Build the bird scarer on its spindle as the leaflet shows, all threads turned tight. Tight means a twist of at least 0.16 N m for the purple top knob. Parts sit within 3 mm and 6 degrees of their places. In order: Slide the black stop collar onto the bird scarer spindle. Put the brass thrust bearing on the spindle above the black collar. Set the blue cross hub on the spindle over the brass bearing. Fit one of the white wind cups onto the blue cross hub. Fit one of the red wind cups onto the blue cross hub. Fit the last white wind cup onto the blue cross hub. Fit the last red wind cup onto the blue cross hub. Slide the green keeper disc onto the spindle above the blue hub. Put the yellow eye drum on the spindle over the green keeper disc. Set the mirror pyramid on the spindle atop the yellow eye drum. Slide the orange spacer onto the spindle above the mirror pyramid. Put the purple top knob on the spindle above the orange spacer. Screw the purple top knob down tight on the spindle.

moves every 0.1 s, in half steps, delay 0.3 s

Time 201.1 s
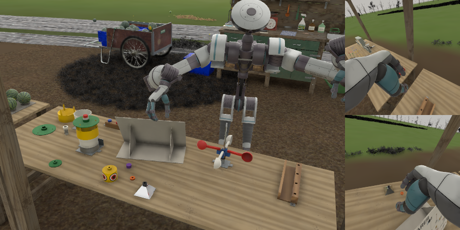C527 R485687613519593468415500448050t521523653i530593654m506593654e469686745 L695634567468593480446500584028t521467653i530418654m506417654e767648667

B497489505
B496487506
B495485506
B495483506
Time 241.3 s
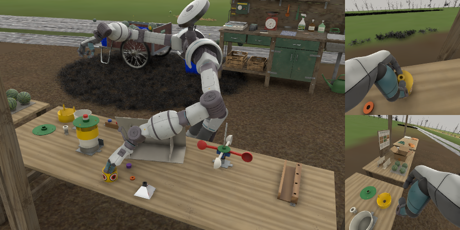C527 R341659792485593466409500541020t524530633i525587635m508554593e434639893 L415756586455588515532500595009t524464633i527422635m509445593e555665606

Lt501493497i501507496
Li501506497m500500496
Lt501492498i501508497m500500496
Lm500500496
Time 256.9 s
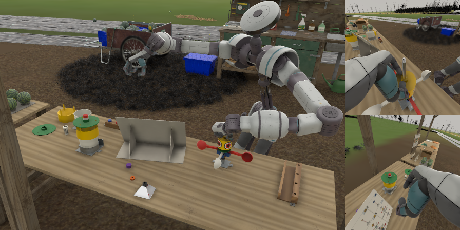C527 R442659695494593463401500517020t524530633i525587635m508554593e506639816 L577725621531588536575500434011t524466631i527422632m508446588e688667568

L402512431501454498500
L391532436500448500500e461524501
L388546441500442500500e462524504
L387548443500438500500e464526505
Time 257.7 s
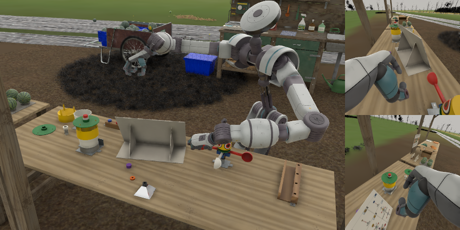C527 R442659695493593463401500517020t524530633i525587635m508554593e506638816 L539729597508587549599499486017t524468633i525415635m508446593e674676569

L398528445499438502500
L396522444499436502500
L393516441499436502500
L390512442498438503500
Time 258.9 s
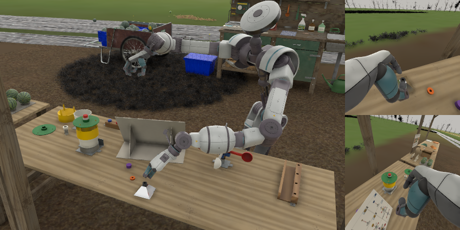C527 R442659695493593463401500517020t524530633i525587635m508554593e506639816 L471743560454585524544498590017t524468633i525415635m508446593e626694584

L501518498
hold
hold
hold
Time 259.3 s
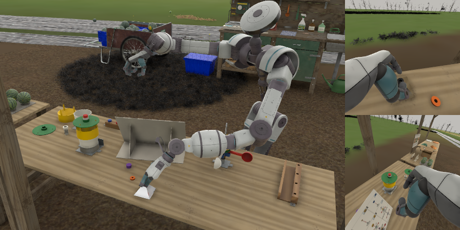C527 R442659695494593463401500517020t524530633i525587635m508554593e506639816 L466754557451585518534500594017t524468633i525415635m508446593e616700592

hold
L501506498
L502510497
L504516498
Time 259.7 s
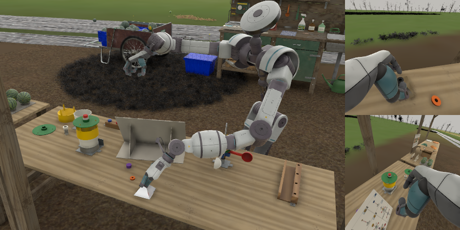C527 R442659695494593463401500517020t524530633i525587635m508554593e506639816 L466754558450585517533500594017t524468633i525415635m508446593e616700593

L501518498
L500518500
L500514500
hold
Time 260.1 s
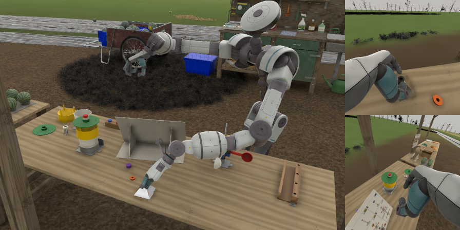C527 R442659695494593463401500517020t524530633i525587635m508554593e506639816 L467757557450585517533500594017t524468633i525415635m508446593e616701593

L500502500
hold
hold
Lt500498500i500501501
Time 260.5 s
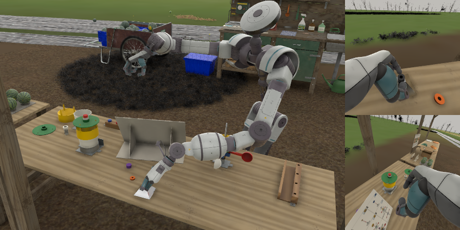C527 R442659695494593463401500517020t524530633i525587635m508554593e506639816 L467759557450585517533500594017t524468633i525415635m508446593e616702594

Lt500495500i501504501
Li501505500
Li501505500
Li500505500
Lt499499500i500505500
Lt500503500i500501500
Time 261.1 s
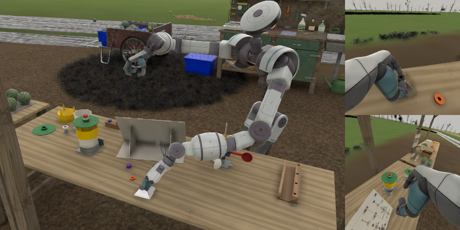C527 R442659695494593463401500517020t524530633i525587635m508554593e506639816 L467759557450585517533500594011t524464633i526419635m508446593e616702594

Lt500498498i500503498m500500499
Lt501494497i501506497m500501496
Lt501491497i502508496
Lm500500496
Lt501491497i502509496m500500496
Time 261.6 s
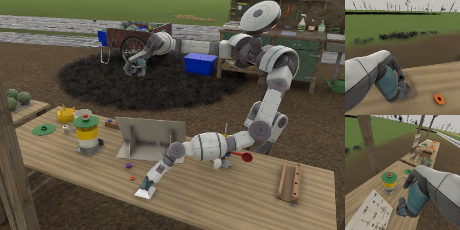C527 R442659695494593463401500517020t524530633i525587635m508554593e506639816 L467759557450585517533500594010t524465633i526423635m508446592e616702594

L500500500i501510496m500500496
Lm500500496
Lt500492497i501508497m500500496
L500498500t500495498i501505498m500500496
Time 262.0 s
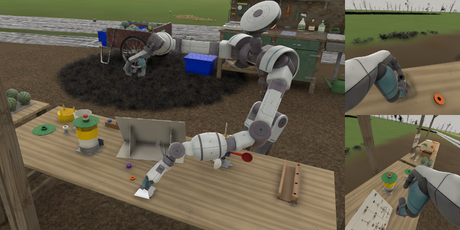C527 R442659695494593463401500517020t524530633i525587635m508554593e506639816 L467759557450585518533500594008t525463633i527424635m508446587e616702594

Lt500496498m500500496
L500498500m500499497
L500498500
L500496500m500498499
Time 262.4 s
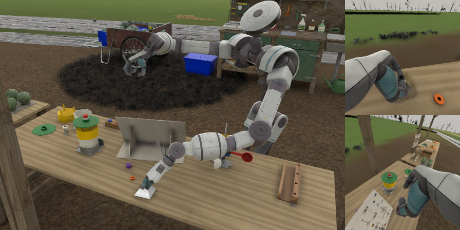C527 R442659695494593463401500517020t524530633i525587635m508554593e506639816 L467759557450585518533500594008t525464633i527424635m508446582e616702594

L500496500
L500496500t500495498
hold
L500496500
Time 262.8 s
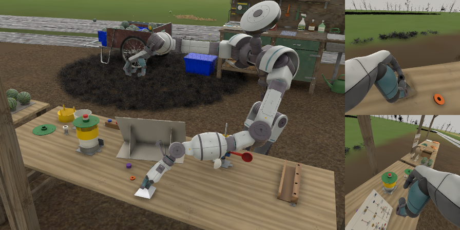C527 R442659695494593463401500517020t524530633i525587635m508554593e506639816 L467758557450585517533500594009t525464633i527424635m508444579e616702594

L500494500t500494498
L500486500i501506498
L500474500e503486488
L502458501500504500500
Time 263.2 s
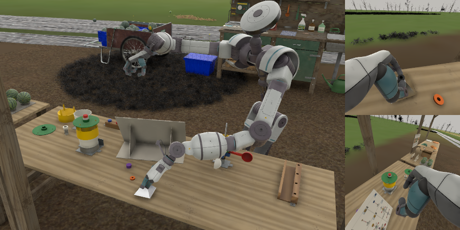C527 R442659695494593463401500517020t524530633i525587635m508554593e506639816 L467758557450585517533500594009t524464633i527424635m508444579e616702594

L506444502500508500500t501492497i501507497
L523426508501518498500i501508496
L543410518500528500500t501490496i501509496
L567402526500536500500i502509496e585452438
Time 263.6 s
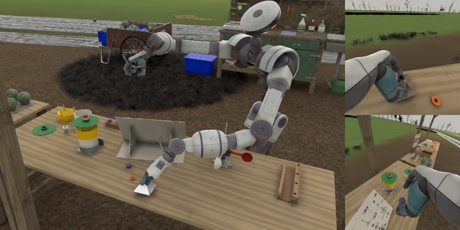C527 R442659695494593463401500517020t524530633i525587635m508554593e506639816 L467751558451585518535500594009t524464633i527424635m508444579e617699591

L582406535503542499500t501489496i502510496e597446436
L593410540503548499500e601444441
L597418545503550499500e600444450
L599422546503552499500
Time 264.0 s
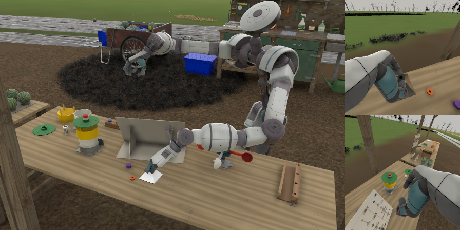C527 R442659695494593463401500517020t524530633i525587635m508554593e506639816 L477734562455585526552501585009t524464633i527424635m508444579e628693582

L600426547504554500500
L605432548504554500500
L607436549503554499500
L607440551503556499500
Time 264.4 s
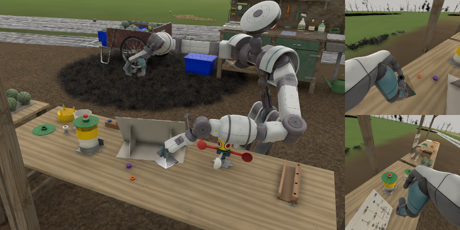C527 R442659695494593463401500517020t524530633i525587635m508554593e506639816 L497718572467586540578501563008t524463633i527424636m508444579e649682572

L609444552503556499500
L609446552503556499500e562464492
L611450553504554498500e556462493
L612452555504552498500
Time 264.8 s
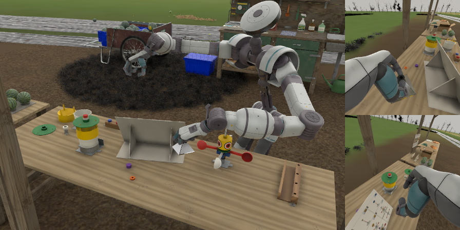C527 R442659695494593463401500517020t524530633i525587635m508554593e506639816 L520705583484586549595501530008t524463633i527424636m508444579e665673568

L613458557504550498500
L613458557503548499500
L611462556504544498500
L603466551504538498500
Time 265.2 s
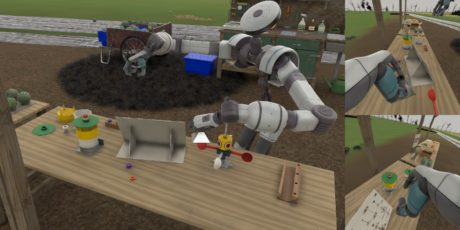C527 R442659695494593463401500517020t524530633i525587635m508554593e506639816 L543695594503586551600500494008t524463633i527424636m508444579e678665566

L586472543504532498500
L562482530501522498500
L537490516501512498500
L516496508
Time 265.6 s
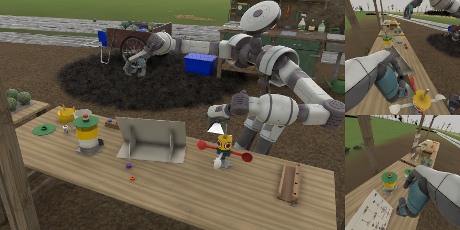C527 R442659695494593463401500517020t524530633i525587635m508554593e506639816 L565688605517586549594500466008t524463633i527424636m508444579e690658566

hold
L500500500501502498500
hold
hold
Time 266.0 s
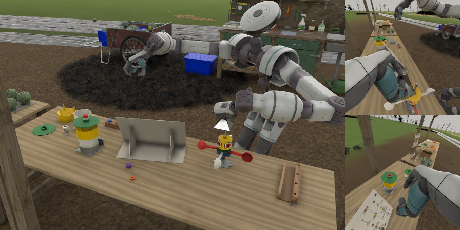C527 R442659695494593463401500517020t524530633i525587635m508554593e506639816 L573686609521585548591500459008t524463633i527424636m508444579e695654567

L505500508
L510500518
L514502530503502499500
L519502541503504499500
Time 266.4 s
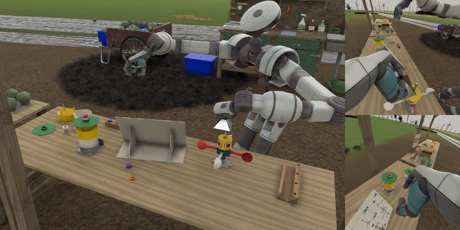C527 R442659695494593463401500517020t524530633i525587635m508554593e506639816 L573686609522585548591500459008t524463633i527424636m508444579e695654567

L520504546
L520502546500502500500
L522502544501504498500
L518504540
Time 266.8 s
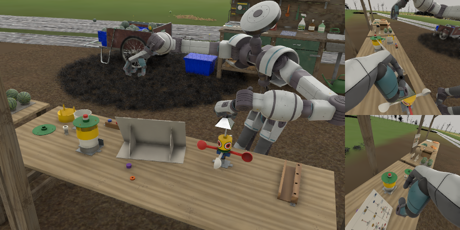C527 R442659695494593463401500517020t524530633i525587635m508554593e506639816 L576687615523584548590500457008t524463633i527424636m508444579e697653567

L512510526
L507518511
L502522504
L500524500
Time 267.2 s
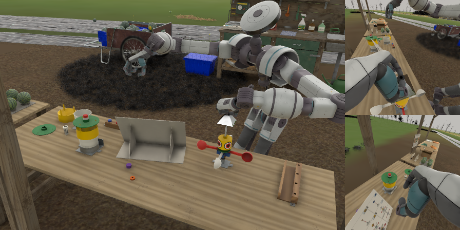C527 R442659695494593463401500517020t524530633i525587635m508554593e506639816 L580688624525584548589499455008t524463633i527424636m508444579e699650568

L500520500e500498500
L498516499e498494499
L500508500e500496500
hold
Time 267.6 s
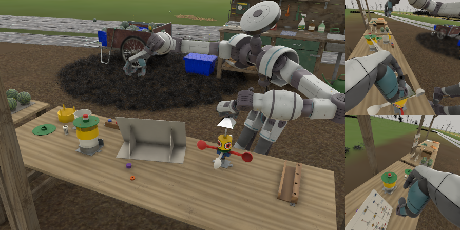C527 R442659695494593463401500517020t524530633i525587635m508554593e506639816 L580692625525584548589499455008t524463633i527424636m508444579e700651568

hold
Lt502491497i502510495
L500502500
L500512500
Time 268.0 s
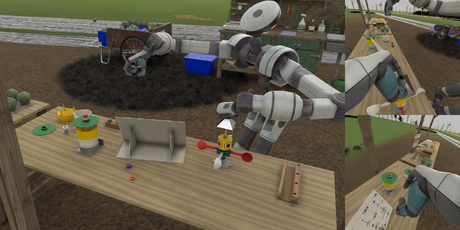C527 R442659695494593463401500517020t524530633i525587635m508554593e506639816 L580694625525584548590499455008t524463633i527424636m508444579e700650568

L500526500
L500548500
L500562500
L500560500
